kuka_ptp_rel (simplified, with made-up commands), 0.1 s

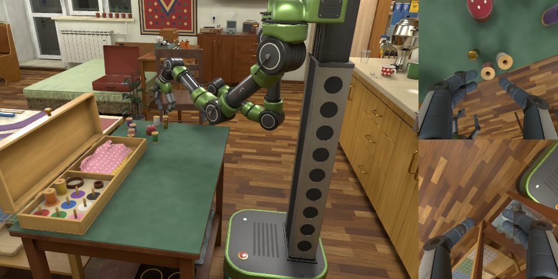R joints 26 -10 125 -14 -77 -159, 399 -406 709, 0 0 -100, -67 74 -1, 50, tips 0 -34 146, 12 32 147, -12 33 147. L joints -41 40 79 -8 -80 -169, 591 -196 848, 0 0 -100, 88 -47 0, 37, tips 0 28 146, 12 -27 146, -12 -26 147. Torso joints 458. Base. Camera 172 1264 1371, 12 -90 -42, -99 -14 1

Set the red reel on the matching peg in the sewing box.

R: GRIP(50.0)
L: PTP_REL {A1 -0.04, A2 -0.06, A3 -0.35, A4 -0.04, A5 0.40, A6 0.10}
L: GRIP(37.4)
